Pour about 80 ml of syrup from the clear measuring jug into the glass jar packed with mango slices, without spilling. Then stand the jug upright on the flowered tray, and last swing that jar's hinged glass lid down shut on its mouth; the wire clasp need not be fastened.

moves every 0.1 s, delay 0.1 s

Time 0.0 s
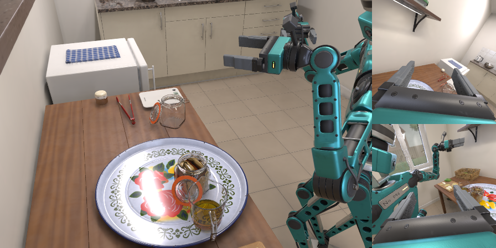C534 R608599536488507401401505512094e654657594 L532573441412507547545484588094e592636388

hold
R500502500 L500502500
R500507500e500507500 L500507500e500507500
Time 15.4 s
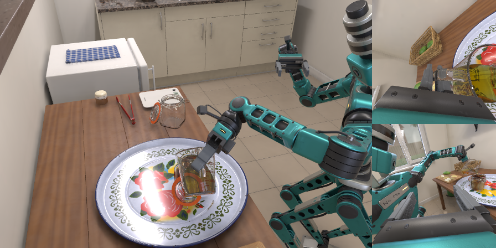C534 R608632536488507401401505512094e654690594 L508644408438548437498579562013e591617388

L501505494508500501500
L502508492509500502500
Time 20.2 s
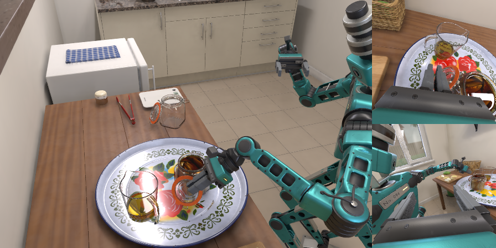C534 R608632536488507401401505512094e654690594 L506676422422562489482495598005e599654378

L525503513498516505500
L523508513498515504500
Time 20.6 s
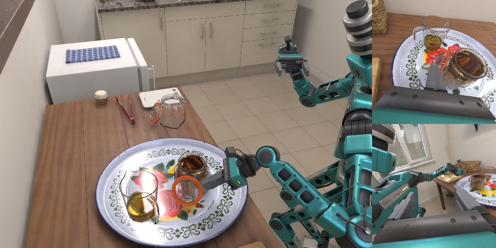C534 R608632536488507401401505512094e654690594 L517678428417556506506498600000e612674379

L519520511499511503500
L515519509499509502500
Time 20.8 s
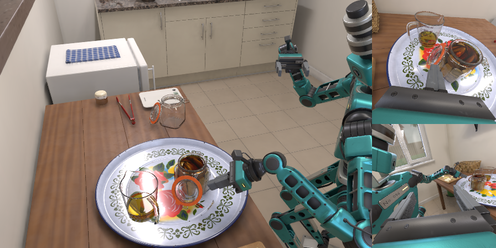C534 R608632536488507401401505512094e654690594 L521682430416553512514499599000e618679380

L511514507499507502500
L507508505
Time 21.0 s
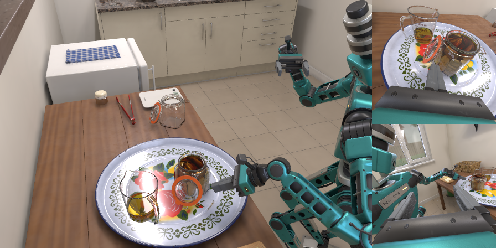C534 R608632536488507401401505512094e654690594 L524686432416552517520500598000e624682380

hold
hold
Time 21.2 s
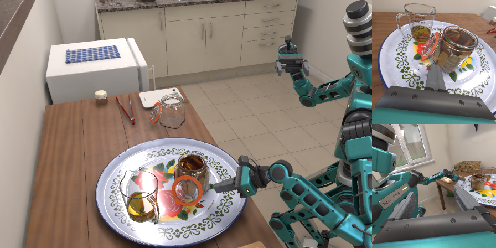C534 R608632536488507401401505512094e654690594 L525687433416551519522500597000e627683381

hold
L494505501500500499500
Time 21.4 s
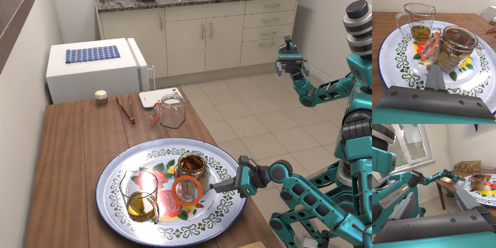C534 R608632536488507401401505512094e654690594 L525687433416552519522500597000e627683381

L488511503500500498500
L486514504500500498500e486494499
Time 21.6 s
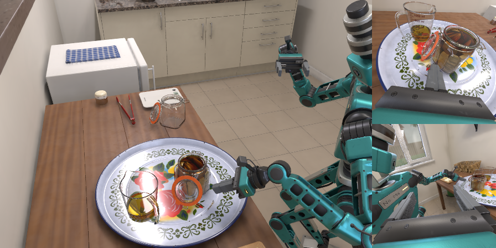C534 R608632536488507401401505512094e654690594 L524689433417552519522500597000e626683381

L485515504499499497500
L485515504499499497500
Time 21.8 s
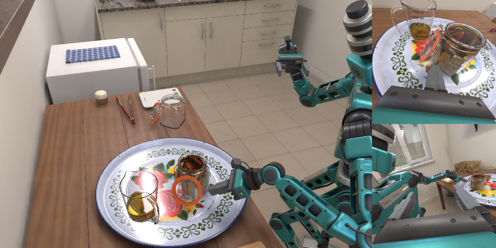C534 R608632536488507401401505512094e654690594 L521692434418554519522500598000e623682381

L486514504499500498500
L488511503500500498500
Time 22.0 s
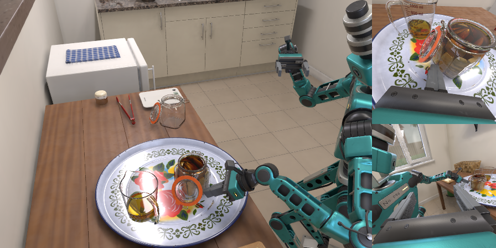C534 R608632536488507401401505512094e654690594 L517695435419556518521500598000e619681381

L491509502500499498500
L495505498
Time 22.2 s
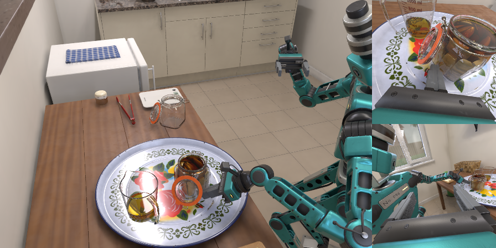C534 R608632536488507401401505512094e654690594 L514698436420557517521500598000e616680381

L497501494500500500510
L497498491
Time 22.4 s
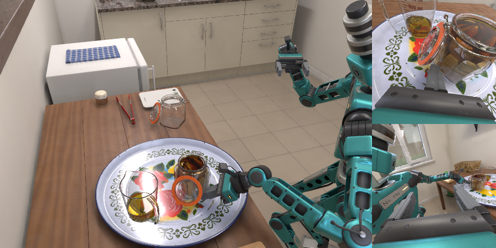C534 R608632536488507401401505512094e654690594 L514698435420557517521500598000e615680382

L496496489500500500524
L495493489
